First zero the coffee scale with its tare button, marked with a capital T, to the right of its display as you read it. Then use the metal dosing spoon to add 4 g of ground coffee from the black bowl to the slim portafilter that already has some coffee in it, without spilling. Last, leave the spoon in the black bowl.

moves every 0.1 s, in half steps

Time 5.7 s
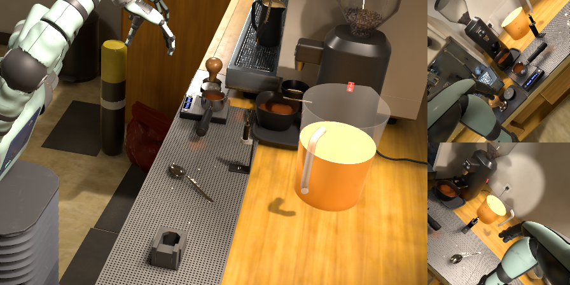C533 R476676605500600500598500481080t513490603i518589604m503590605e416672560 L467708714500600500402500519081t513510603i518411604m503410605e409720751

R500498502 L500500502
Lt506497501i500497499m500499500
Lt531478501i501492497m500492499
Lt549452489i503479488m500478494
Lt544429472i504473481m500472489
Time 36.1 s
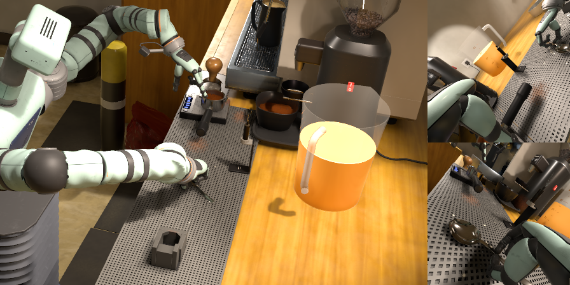C533 R507761591499596529574481565000t514529591i516545593m505536562e433706522 L502735662515598491416517551060t513510603i513413604m505463562e441721739

Rt501502498i501497497m500500499
Rt501505497i501495496m500500497
hold
Rm500500497
Ri500497499m500500497
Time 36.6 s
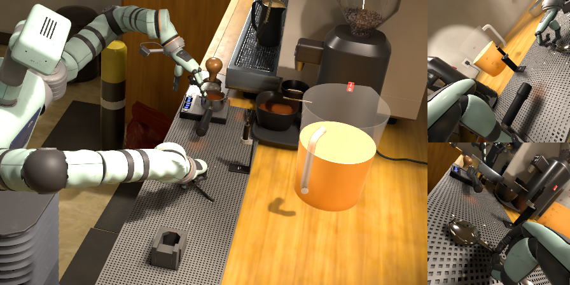C533 R507760591499596529574481565000t515530590i516544591m505537559e433706522 L502735662515598491416517551060t513510603i513413604m505463562e441721739

Rt500503499
Rm500500497
hold
R498496502
R498490502
R498482504500496500500
R498482506498486502500
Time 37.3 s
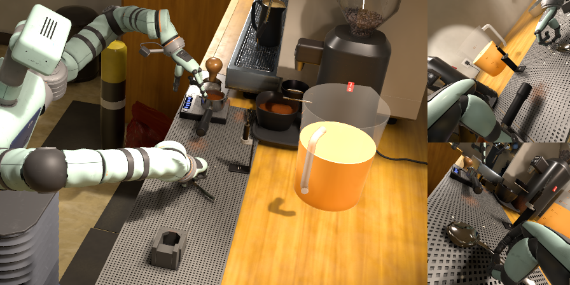C533 R507759591499596529573481566000t515530590i516543591m506537556e433706523 L502735662515599491416517551060t513510603i513413604m505463562e441722739

R498486508498476504500t501504498i501496498m500501498
R498490510498470504500
R496494510496466506500
R496494510496464506500
R496494512496464506500
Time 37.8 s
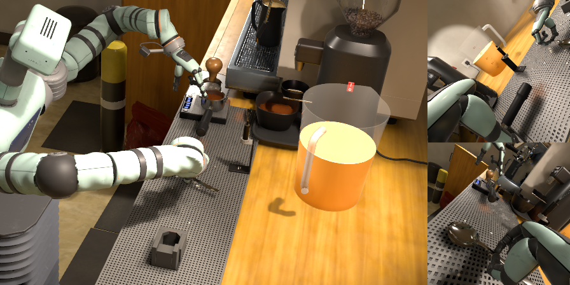C533 R506757592487596524552486585000t515530590i516543591m506538554e439711527 L502735662515599491416517551060t513510603i513413604m505463562e441721739

R496494512498466506500
R496494510498466506500
R494496510496466506500
R494496512496466506500
R496494512496464506500
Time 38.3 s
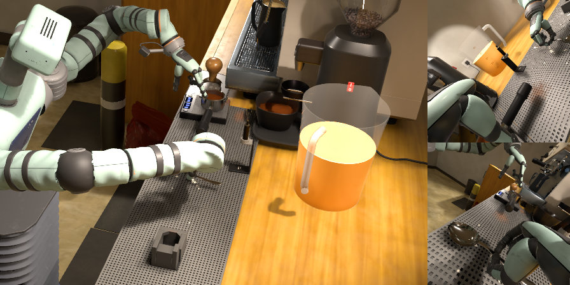C533 R505756594475596515522490597000t515530590i516543591m506538554e447716538 L502735662515599491416517551060t513510603i513413604m505463562e440721739

R496494510496464506500
R494496510496468504500
R494496510498474504500
R496496508498486502500
hold
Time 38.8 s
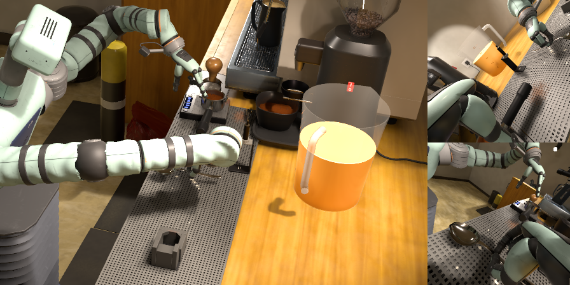C533 R504755596469595506497493600000t515530590i516543591m506538554e452720553 L502735662515599491416517551060t513510603i513413604m505463562e441721739

hold
hold
hold
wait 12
R498506502496498502500
R496516502492496502500
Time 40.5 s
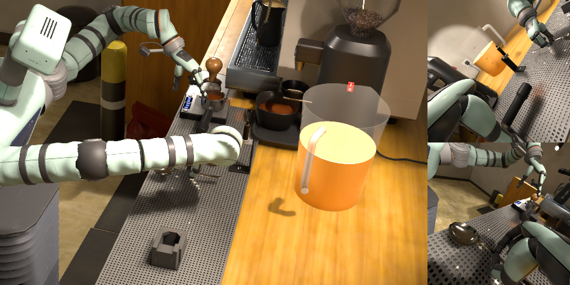C533 R504756596468595504496494600000t515530590i516543591m506538554e452720554 L502735662515598491416517551060t513510603i513413604m505463562e441721739

R496520504492496502500
R498518504492496500500
R498510502494498500500
hold
hold
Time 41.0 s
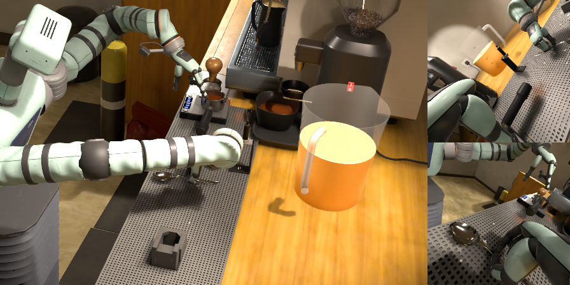C533 R504760596467595498494500600000t515530590i516543591m506538554e453722557 L502735662515598491416517551060t513510603i513413604m505463562e441721739

hold
Rt500502499i500498499m500500499
Rt500500501i500499500m500500499
Rt500499500i500501500m500500501
Rt500498500i500502500m500500501
R498498502t500497500i500503500
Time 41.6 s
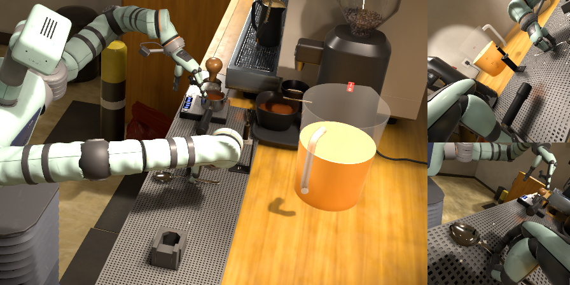C533 R504760596467595498494500600000t515529590i516544591m506538554e453722557 L502735662515599491416517551060t513510603i513413604m505463562e441721739

Rt500496500i500504500
Rt500492500i499511500m500499503
Rt499495500m500500505
Rt499498500i498507500m500499506
Ri499503500m500500505
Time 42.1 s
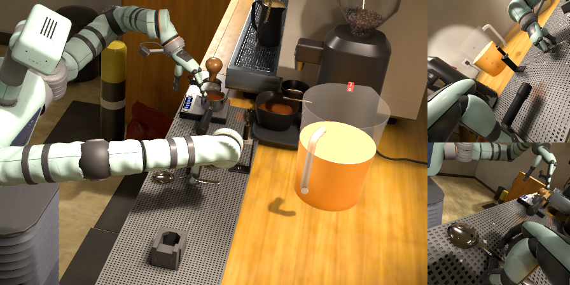C533 R504760596467595498494500600010t514523590i515555591m506537559e453722557 L502735662515599491416517551060t513510603i513413604m505463562e441721739

hold
Rm500500502
hold
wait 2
R496478500 L500500478498512502500t500493501i500503501
R492456498 L500500454496524506500t500490499i500508499
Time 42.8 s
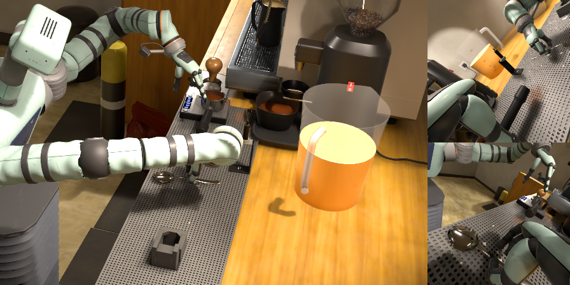C533 R503757596467595498494500600009t514524590i515555591m506537562e452721557 L502735658513599489419517556056t513507604i513414605m505463562e442722738

R490450494500502500500 L500500442494530506500t500486494i500512493
R484454486500504500500 L500500440494532506500t500487488i500512490
R470460460500512500500 L502502440494532506500t500489488i500510487
R452466434500522500500 L502500440492532506500t500490492i500509492
R442470420500526500500 L500500438492530506500t501489496i501510496
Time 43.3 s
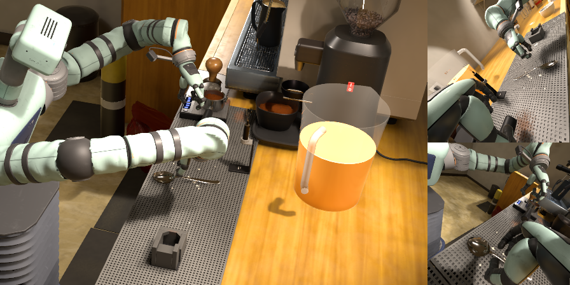C533 R496747584468595502506500600009t514524590i515555591m506537562e445710540 L503736641501598481438516577028t513489592i513433592m505463562e456727728

R438472416500528500500 L500500440494530506500t501491498i501510499
R438472416500530500500e415468398 L500502442494532506500t501495499i501505499
R438472416500530502500e410478410 L500502442492532506500i501505500
R436472414500528502500e408490418 L502502440494530506500i501503500
R438472412500528500500 L502504440494530506500i500503500
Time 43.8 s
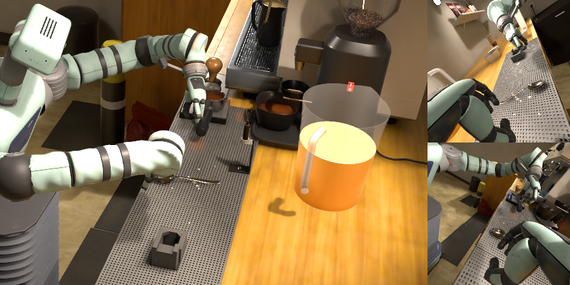C533 R481741563470595510530499595009t514524590i515555591m506537562e421703512 L503736625490597478460517590017t514482591i514441592m505463562e467732713

R440472414500528502500 L500508442494528504500t500497500
R442474418500526502500 L500510444496524502500t500499500
R450478432500522502500 L500514450498520502500t500496499i501505498m500500499
R462482450498516502500 L500516454498516502500t500499500i500501500m501500500
R480488474498510502500 L500518458498516500500t500497499i501503499m500500499
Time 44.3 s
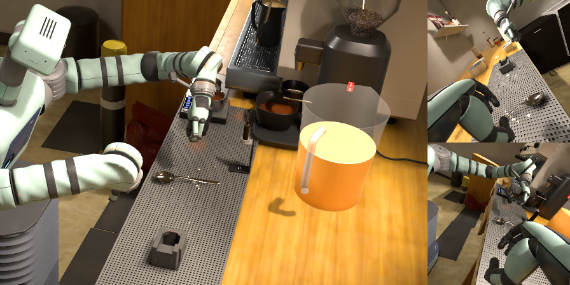C533 R467735543473595517551499586009t514524590i515555591m506537562e400706499 L503740610481596478480518596012t514479590i515445591m505463562e474736697

L500520458498514500500t500499500i500498501m500500501
R498498502 L500522458498512500500
L500522458498512498500
L500520462500512498500
L498516468500510500500
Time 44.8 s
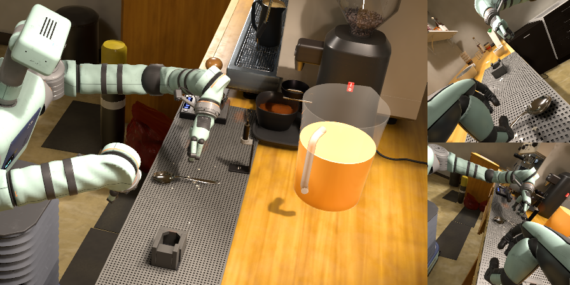C533 R467735541472595517552500585009t514524590i515555591m506537562e399706499 L504747598479596480493519598012t514478590i515443592m505463563e477739685

L498510482500506500500
L498502496
hold
hold
L500512502514498500500
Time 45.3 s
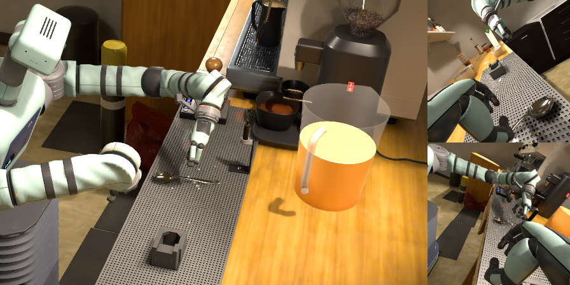C533 R467734542472595517552500585009t514524590i515555591m506537562e399706499 L504749595478596482496517598012t514478590i515443592m505463563e477740682

L500528500528498500500
L500534500532498500500
L500532500530498500500
L498524502520498500500
L498518502510498500500
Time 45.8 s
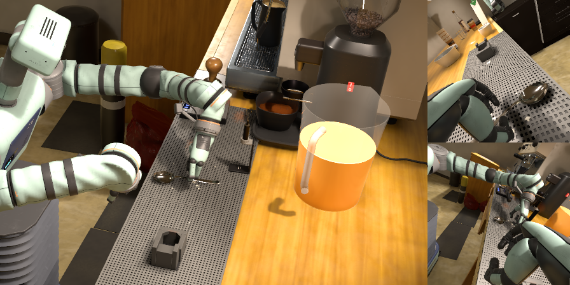C533 R467735542472595517552500585009t514524590i515555591m506537562e399706499 L504758595477597506494493600012t514478590i515443592m505463563e477736675

L498518504
L498516504
L498508502
hold
hold
hold
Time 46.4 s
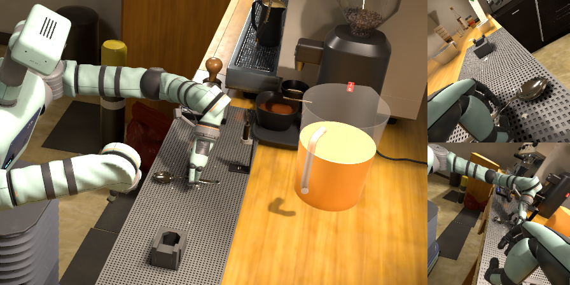C533 R467735542472595517552500585009t514524590i515555591m506537562e399706499 L504761595477597506493492599012t514478590i515443592m505463563e477738675

Lt500496500i500505500
hold
Lt500496500i500505500
Lt500497500i500505500
Li500505500
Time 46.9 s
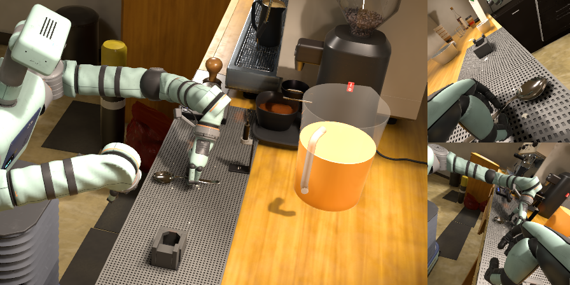C533 R467735542472595517552500585009t514524590i515555591m506537562e399706499 L504761595477597506493492599004t514473590i515449592m505463563e477738675

Lt500498500i500505500
Lt500498500i501505500
Lt500498500i501505499
Lt500497500i501505499
Lt500496500
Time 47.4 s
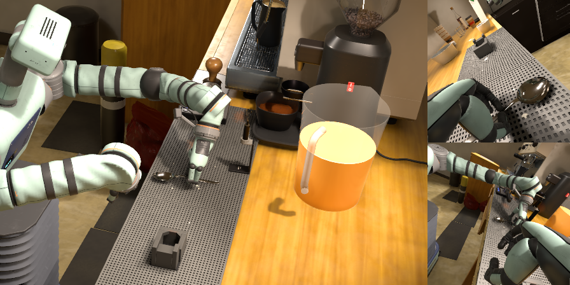C533 R467735542472595517552500585009t514524590i515555591m506537562e399706499 L504761595477597506493492599000t514471591i516456592m505463563e477738675

Lt500499499i500501499m500500499
Lt500497498i500503498m500500498
Lt501497498m500500497
Lt501496498i501504498
Lm500500497
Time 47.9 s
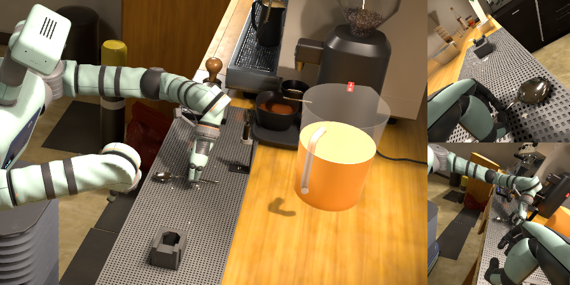C533 R467735542472595517552500585009t514524590i515555591m506537562e399706499 L504760595477597506493492599000t515470590i516457591m505463560e477737675

hold
Li500503499m500500497
Lt500498499i500502499m500500499
Lt499500500i499500500m500500501
Lt500501500i500499500
Lt500502500i500498500m500500502
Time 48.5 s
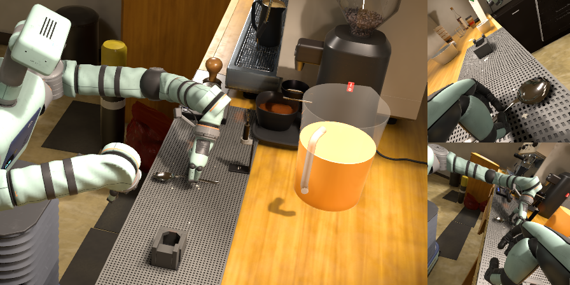C533 R467735542472595517552500585009t514524590i515555591m506537562e399706499 L504760595477597506493492599000t514471590i516456591m505463558e477737675

Lt500503500i500497500
Lt500504500i500497500
Lt500505500i499492500m500500501
Lt500502500m500500502
Lt500500501
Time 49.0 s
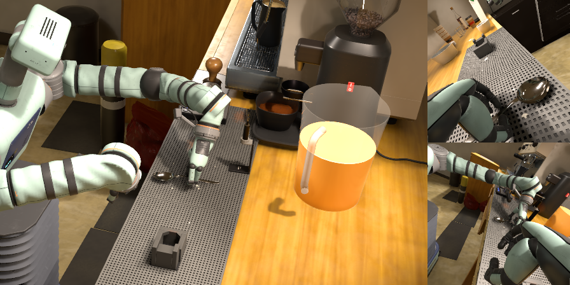C533 R467734542472595517552500585009t514524590i515555591m506537562e399706499 L504761595477597506493492599007t514476590i515448591m505463561e477738675

Lm500500502
hold
hold
L498498506484502498500
L498498508470504498500e502532536
L498498508464504498500e500538538
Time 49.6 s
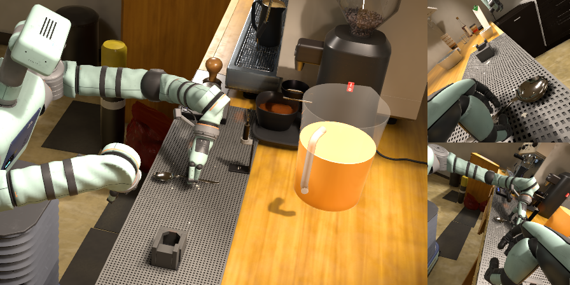C533 R467735542472595517552500585009t514524590i515555591m506537562e399706499 L504761595478597496495503600007t514475591i515447591m505463562e477741680

L498498508468504500500
L498496506480502500500
L498498502
hold
hold
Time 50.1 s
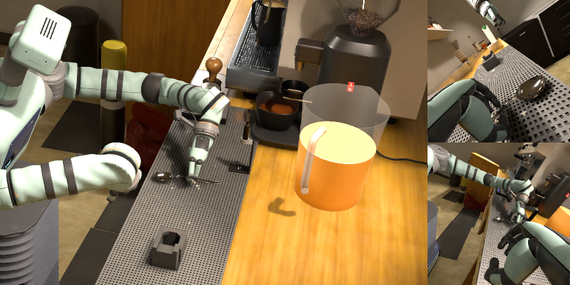C533 R467735542472595517552500585009t514524590i515555591m506537562e399706499 L504761596479596481496519598007t514475591i515447591m505463562e477747685

Lt500497500i500502501
Lt500495500i500504501
hold
Li500505500
Lt501498500i501506500
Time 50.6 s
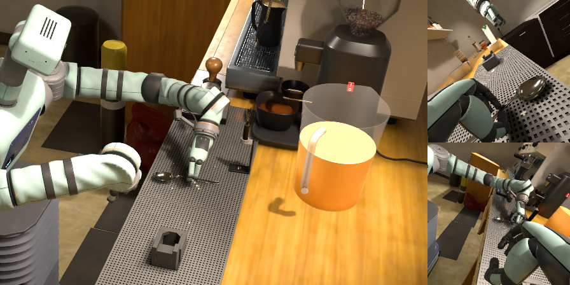C533 R467735542472595517552500585009t514524590i515555591m506537562e399706499 L504761596479596481496519598000t514470591i515451592m505463562e477747685

Lt501498500
Lt500497500i501506499
Lt500500498i500502498
Lt500497497i500503497m500500498
Lt501496496i501504496m500500497
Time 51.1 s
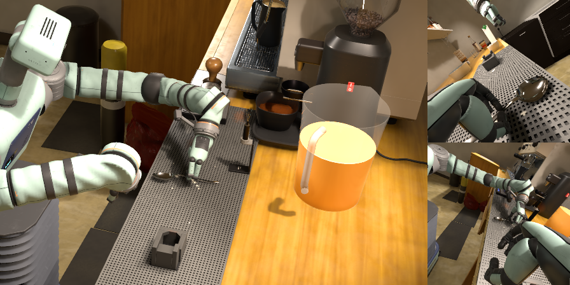C533 R467735542472595517552500585009t514524590i515555591m506537562e399706499 L504761596479596481496519598000t515470590i516455591m505463561e477747684

Lt501496498i501503498
Lm500500497
Li500502500m500500497
hold
Lt500497499m500500498
L498498502
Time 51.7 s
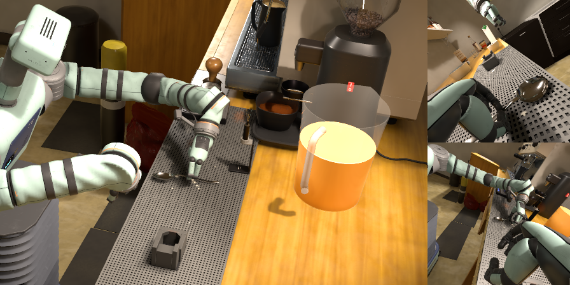C533 R467735542472595517552500585009t514524590i515555591m506537562e399706499 L504760596479596481496519598000t515469590i516455591m506463557e477747684

L498490502
L498482502
L498472502
L498466504t501496498i501504498
L498460510500494502500
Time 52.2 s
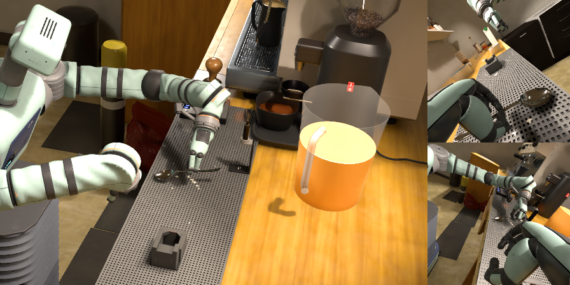C533 R467735542472595517552500585009t514524590i515555591m506537562e399706499 L504754596478596481496518598000t515469590i516455592m506463556e477744684

L498456516500486504500t501495498i501505497m500499498
L498458526500478506500
L498462534502470508500
L498462538504466510500
L498462538502466510500m500500498
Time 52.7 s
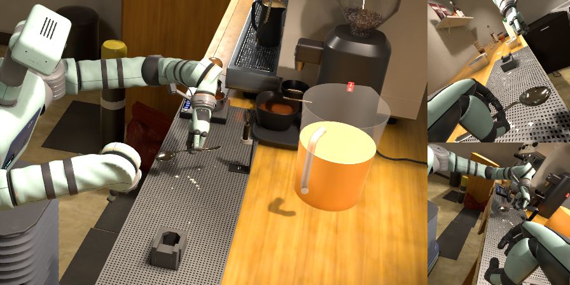C533 R467734542472595517552500585009t514524590i515555591m506537562e399706499 L504744603477595477469515594000t515469590i516455592m506462554e475737693

L498466536502468510500
L498470532502470508500
L500480520502482506500
hold
L498498502500500500500
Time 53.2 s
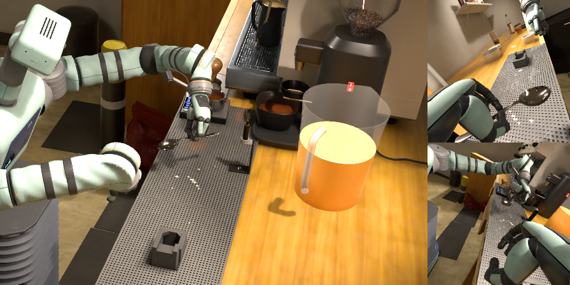C533 R467735542472595517552500585009t514524590i515555591m506537562e399706499 L504739608476594474453512587000t515469590i516455592m506462552e473731700

hold
L498496504
hold
hold
L510492532502486496500
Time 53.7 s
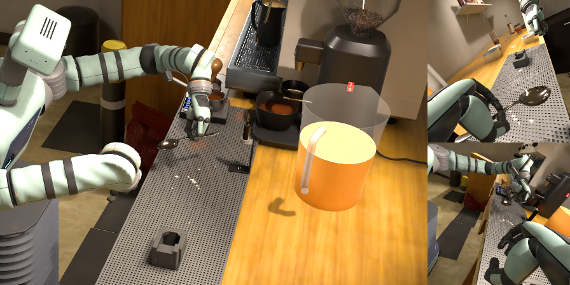C533 R467735542472595517552500585009t514524590i515555591m506537562e399706499 L504739609478594474452512587000t515469590i516455592m506462552e473731700

L520486564502472494500
L522484578502466492500
L522484578504464492500
L520484576506464492500
L520484576504464492500
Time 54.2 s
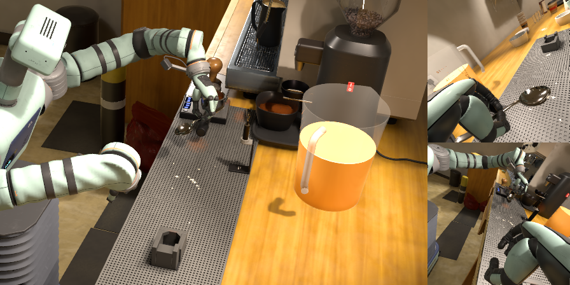C533 R467734542472595517552500585009t514524590i515555591m506537562e399706499 L511735630494596473427514567000t515469590i516455592m506462552e465727716

L520484574504464492500
L518484572504464492500
L514484570504464492500
L514486570506464492500
L516486568506464492500
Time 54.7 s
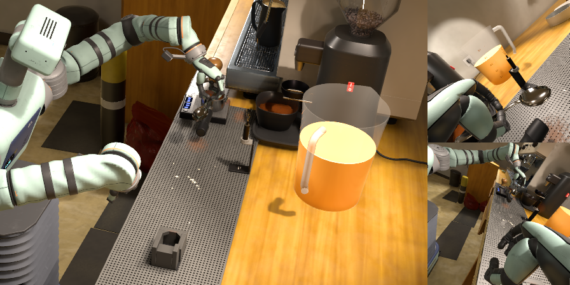C533 R467734542472595517552500585009t514524590i515555591m506537562e399706499 L516732649510597477410519538000t515469590i516455592m506462552e455722727

L518486566506464492500
L520486564508464492500
L526486564510464492500
L534488562512466494500
L542490560514466494500
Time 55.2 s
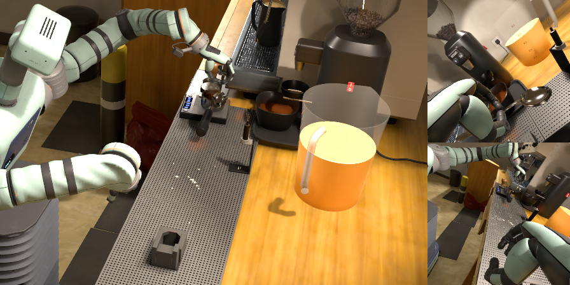C533 R467734542472595517552500585009t514524590i515555591m506537562e399706499 L524729667522597491403523508000t515469590i516455592m506462552e451720730

L552492558518468496500
L558492554520470498500
L564494552522472498500
L568494550524472498500
L570494548524472500500
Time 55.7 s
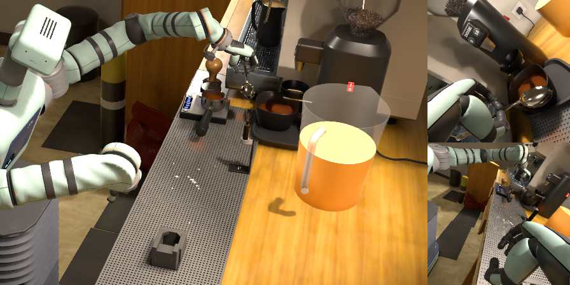C533 R467735542472595517552500585009t514524590i515555591m506537562e399706499 L542727682522596516404524485000t515469590i516455592m506462552e458719722

L566496544522474500500
L556498536520480498500e528492452
L542498526516484498500e522496456
L522496516e512498474
L506498506504498498500
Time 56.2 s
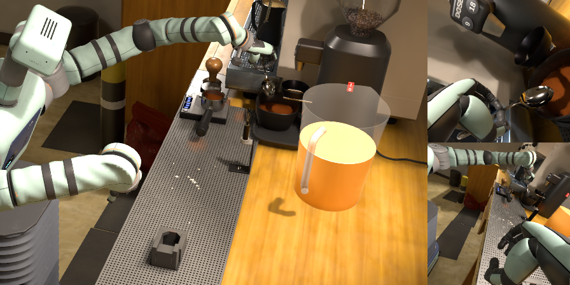C533 R467734541472595517552500585009t514524590i515555591m506537562e399706499 L553726690518593531407527475000t515468590i516455592m506462552e465718711

Li501506496
hold
hold
hold
L498498500
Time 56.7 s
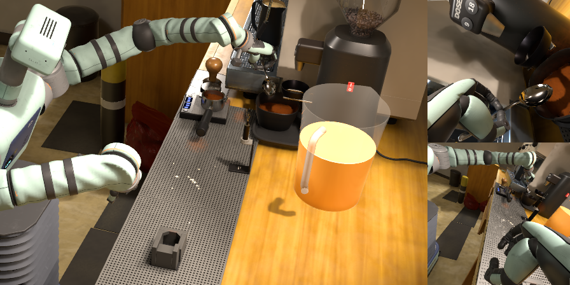C533 R467735542472595517552500585009t514524590i515555591m506537562e399706499 L553727690518593532407527475000t515469590i516455592m506462552e465718710

hold
hold
L500512496510492504500
L504528492520482508500
L506534488524480510500t501497499i501504497
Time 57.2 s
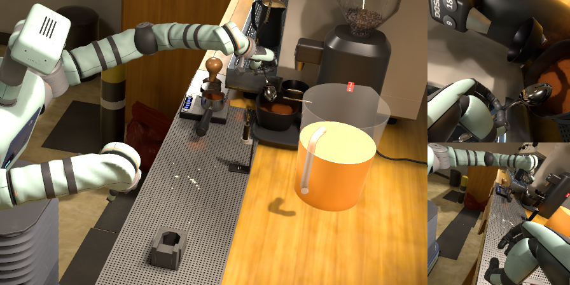C533 R467735542472595517552500585009t514524590i515555591m506537562e399706499 L554731689512590542408526470000t515469590i516456591m506462552e468718706

L504536488522482510500i501504498m500500502
L502532492516488506500
L502528496510494504500
L502524494
L502522492500498502500m500501502
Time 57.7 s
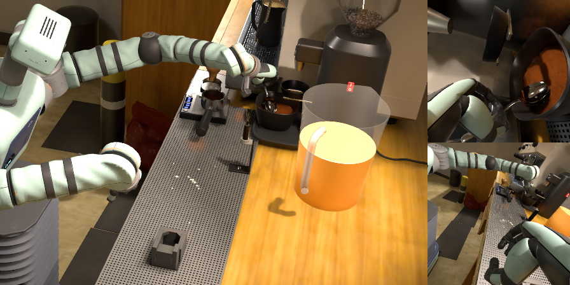C533 R467734542472595517552500585009t514524590i515555591m506537562e399706499 L555739686503585552410525465000t515469590i516456592m506462554e472722698

L504516490494494504500
L506508486488490506500
L508504486486490504500
L506502486484492502500
L500496496478496494500
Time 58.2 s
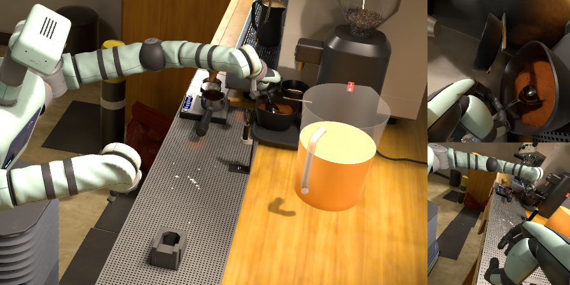C533 R467735541472595517552500585009t514524590i515555591m506537562e399706499 L556742681497591541412517456000t515469590i516456592m506463556e474723690

L496490506474502486500
L494486514472504480500
L492484518472504478500
L490478520472504480500t501496498i501505497m500499499
L486474522470502482500
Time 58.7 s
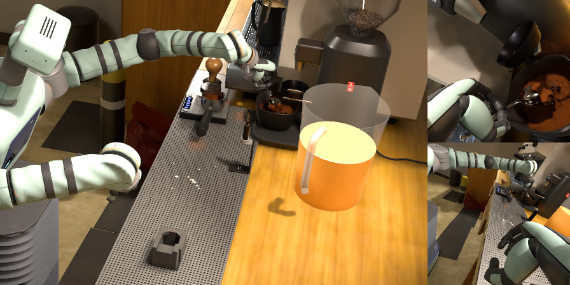C533 R467734542472595517552500585009t514524590i515555591m506537562e399706499 L555738684515597516414521453000t515469590i516456592m506463556e469723705

L476476522474502486500
L464480520480502490500
L450486520486500496500
L440492518e466488548
L436494518496498502500e464486542
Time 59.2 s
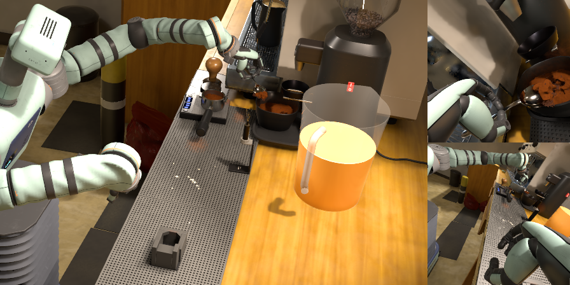C533 R467735542472594517552500585009t514524590i515555591m506537562e399706499 L543734688523597503416521451000t515469590i517456592m506462555e460721721

L436496518496498504500e466490538
L438496518e466488534
L438496518502500506500
L436498518506500506500
L438502518508500506500
